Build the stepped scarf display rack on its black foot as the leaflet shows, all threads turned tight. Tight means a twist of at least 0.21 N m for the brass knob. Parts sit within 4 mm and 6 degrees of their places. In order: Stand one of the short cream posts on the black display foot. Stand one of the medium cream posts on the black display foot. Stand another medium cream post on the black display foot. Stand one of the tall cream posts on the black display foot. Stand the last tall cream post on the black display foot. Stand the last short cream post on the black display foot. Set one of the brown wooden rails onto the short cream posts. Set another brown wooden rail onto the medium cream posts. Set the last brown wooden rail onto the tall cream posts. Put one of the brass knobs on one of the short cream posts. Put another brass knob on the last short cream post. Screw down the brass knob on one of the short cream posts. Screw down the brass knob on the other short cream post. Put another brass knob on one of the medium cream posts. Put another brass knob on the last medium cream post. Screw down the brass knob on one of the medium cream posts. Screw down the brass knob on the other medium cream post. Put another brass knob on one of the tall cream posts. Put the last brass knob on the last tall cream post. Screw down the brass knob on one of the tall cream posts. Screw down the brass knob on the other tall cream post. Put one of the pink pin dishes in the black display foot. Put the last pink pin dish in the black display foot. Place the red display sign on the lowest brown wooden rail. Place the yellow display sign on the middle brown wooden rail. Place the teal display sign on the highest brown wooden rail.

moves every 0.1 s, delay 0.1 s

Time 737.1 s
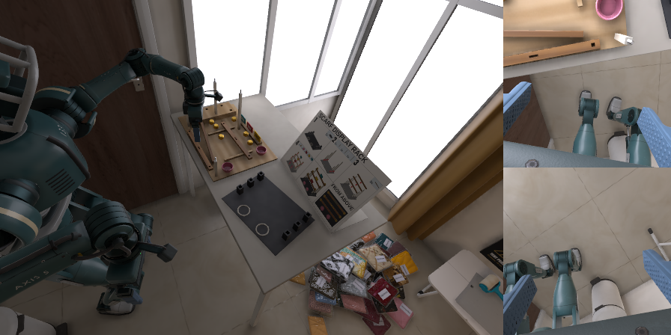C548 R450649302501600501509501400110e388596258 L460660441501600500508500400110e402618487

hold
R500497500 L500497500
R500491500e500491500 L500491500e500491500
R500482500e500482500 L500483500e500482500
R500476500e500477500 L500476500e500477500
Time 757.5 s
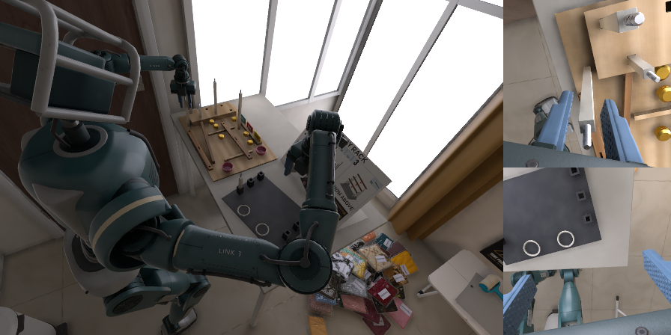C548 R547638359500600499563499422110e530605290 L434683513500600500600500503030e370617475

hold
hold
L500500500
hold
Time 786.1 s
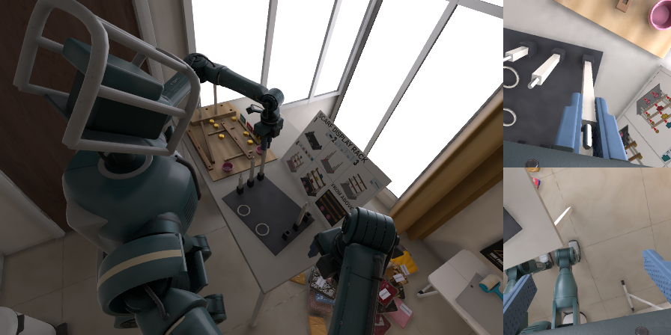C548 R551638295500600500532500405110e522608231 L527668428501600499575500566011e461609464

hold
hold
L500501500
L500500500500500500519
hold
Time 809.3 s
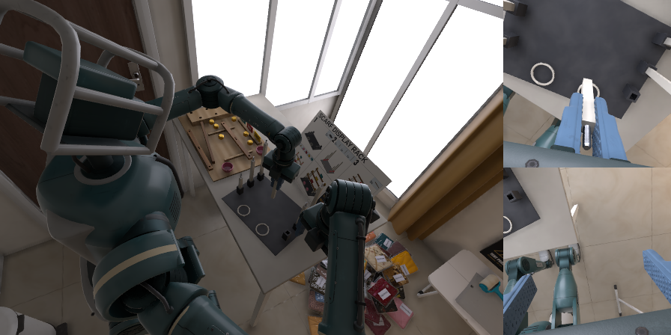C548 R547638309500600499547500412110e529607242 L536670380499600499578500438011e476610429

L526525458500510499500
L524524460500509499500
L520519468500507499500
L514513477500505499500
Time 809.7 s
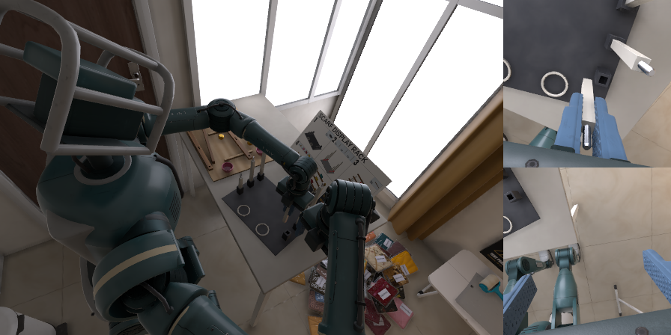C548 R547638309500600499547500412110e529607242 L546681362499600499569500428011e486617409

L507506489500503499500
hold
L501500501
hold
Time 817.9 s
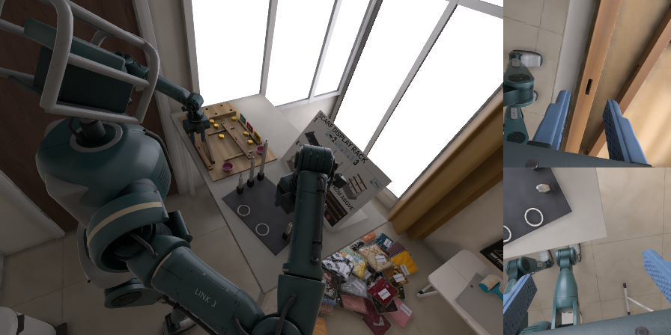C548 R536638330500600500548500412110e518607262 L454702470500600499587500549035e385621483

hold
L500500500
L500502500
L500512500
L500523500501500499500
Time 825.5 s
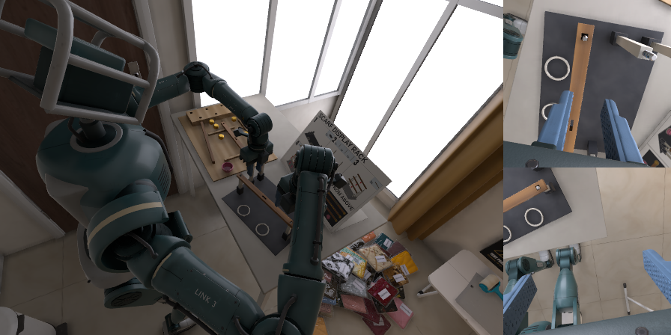C548 R536638330500600500548500412110e518607262 L515670402501600499580500560030e461610455

L473498542500505501500
L473509542500505501500
L473516542500505500500
L474520541500505500500e463506524
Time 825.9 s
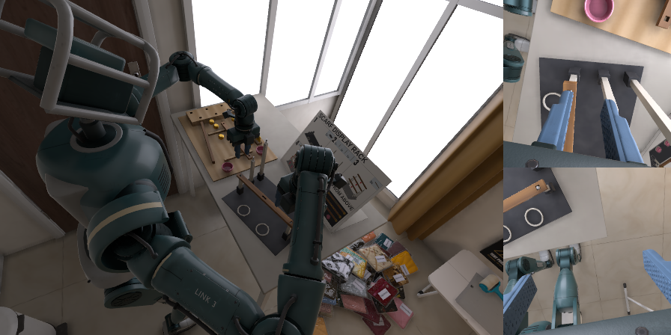C548 R536638330500600500548500412110e518607262 L503669420500600499584500554030e446610469

L474521541500505500500e462506521
L475520541501505500500
L474521541501505501500
L474521541500505501500
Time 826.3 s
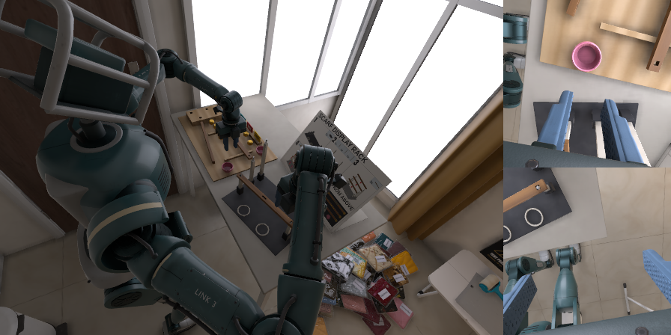C548 R536638330500600500548500412110e518608262 L492677438501600499588499548030e429613479

L474521540500505500500
L474520540500504500500
L474520540500504500500
L474520541500505500500
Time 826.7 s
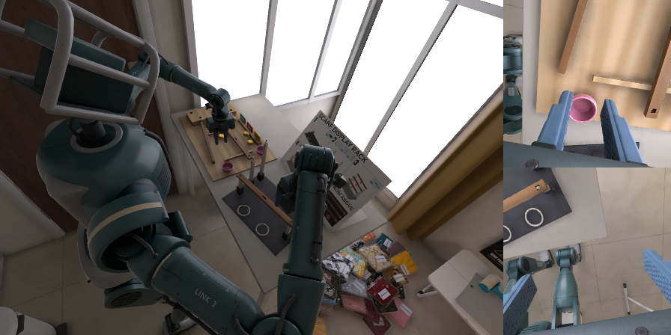C548 R536638330500600500548500412110e518608262 L480686455501600499591500541030e412618484

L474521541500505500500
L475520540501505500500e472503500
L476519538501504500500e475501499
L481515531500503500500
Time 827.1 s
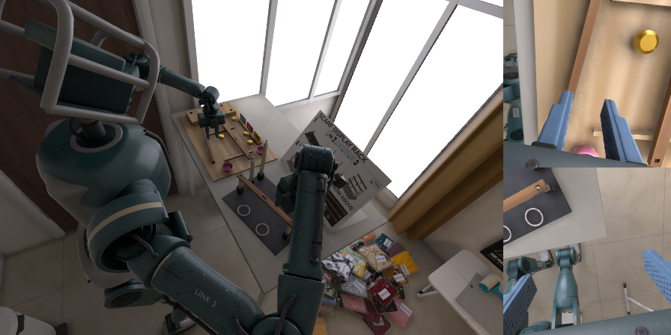C548 R536638330500600500548500412110e518607262 L469695473501600499594500534030e397620484

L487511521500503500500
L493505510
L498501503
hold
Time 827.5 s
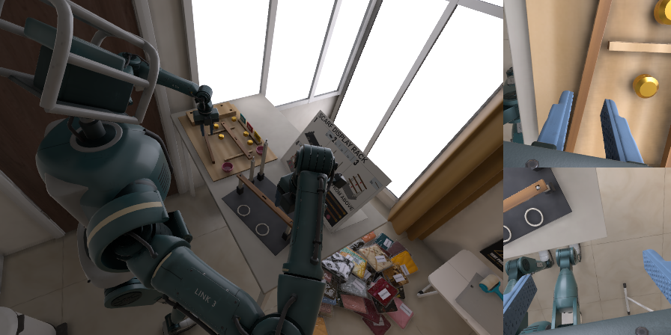C548 R536638330500600499548500412110e518607262 L463700483501600499595499530030e391621484

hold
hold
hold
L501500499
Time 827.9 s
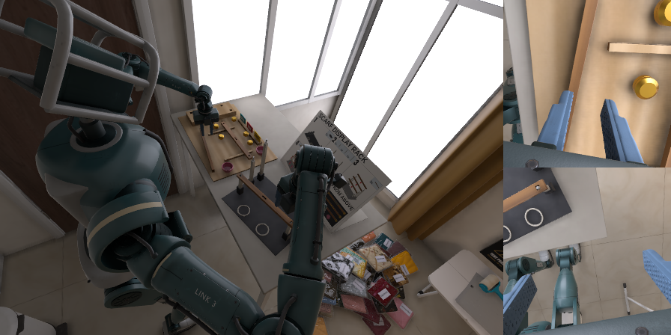C548 R536638330500600500548500412110e518607262 L463700483501600500595499530030e391621484

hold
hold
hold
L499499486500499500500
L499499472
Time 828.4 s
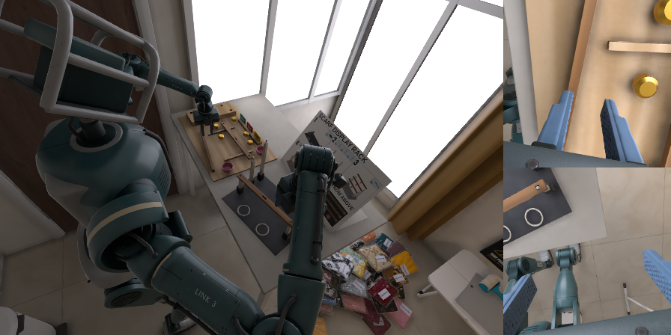C548 R536638330500600500548500412110e518607262 L463700483501600500595499530030e391621484

L499499470
L500500475500499500500
L500500486
hold
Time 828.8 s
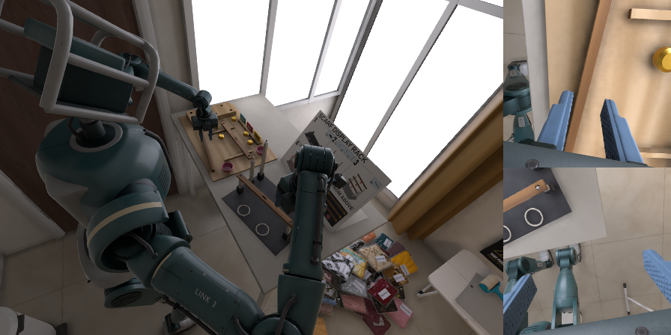C548 R536638330500600500548500412110e518607262 L463700471501600500595499532030e392622484

hold
hold
L500500500
L500503500
L499513500
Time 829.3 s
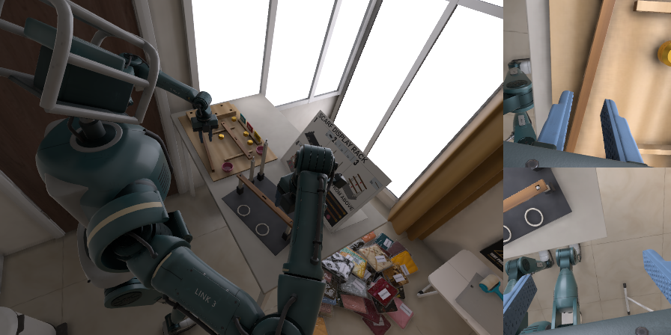C548 R536638330500600500548500412110e518607262 L463700470501600500595499532030e392622484

L499524500500501501500
L499527500
L500524500
L499514500
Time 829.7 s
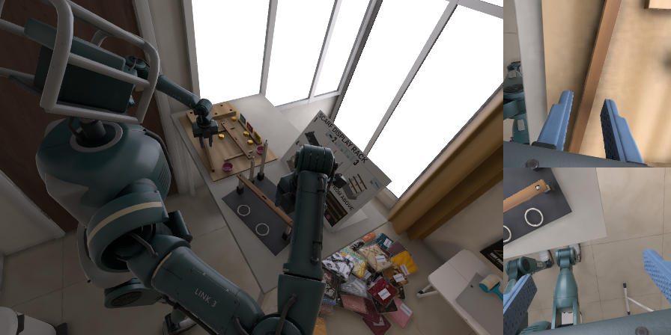C548 R536638330500600499548500412110e518607262 L462709470500600500595500531030e395624484

hold
L500500500
L501500500500500500470
hold
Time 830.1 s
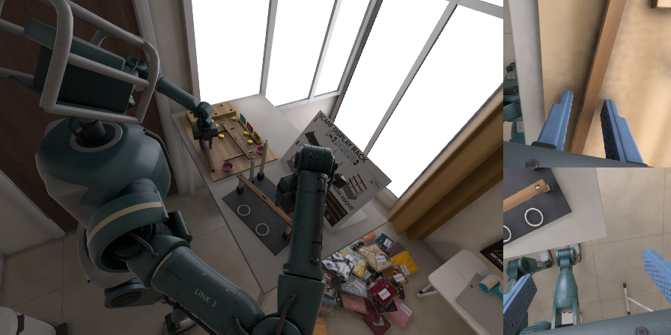C548 R536638330500600500548500412110e518607262 L462712470500600500595500531030e396625484

hold
hold
hold
hold
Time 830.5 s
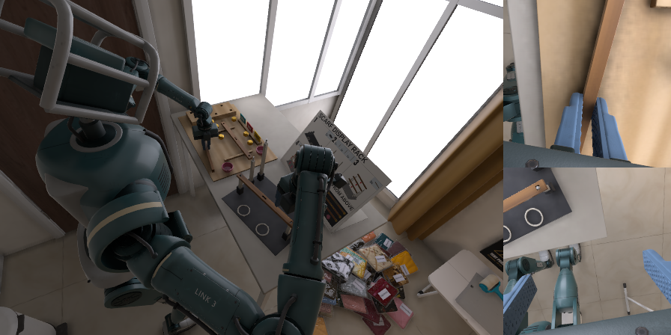C548 R536638330500600500548500412110e518607262 L463712470500600500595500531011e396625484

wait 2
L495498495
L491497490e494496500
L490499489e494496500
L491501491500500500525
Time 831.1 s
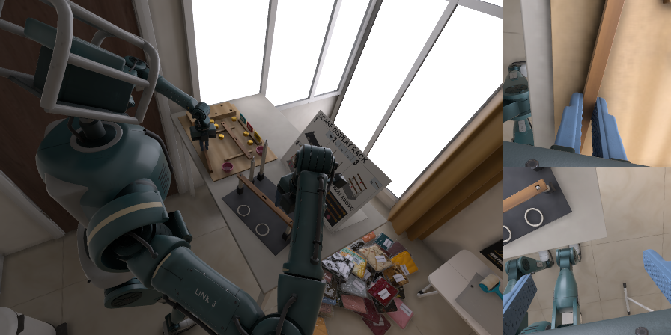C548 R536638330500600500548500412110e518607262 L460711467500600500595500531011e394625484

L494502494
L498501498
hold
hold
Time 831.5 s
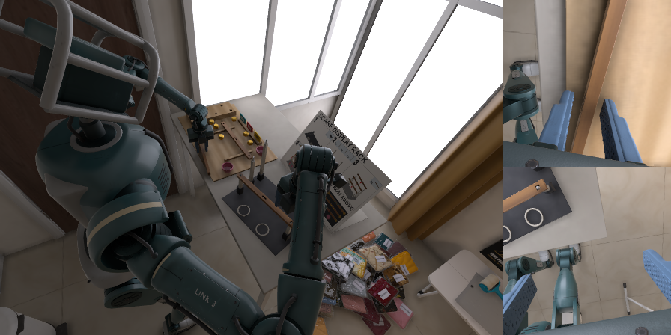C548 R536638330500600500548500412110e518607262 L458712465500600500595500531033e393624484

hold
L501500500
L505499502
L509497503
L509496503
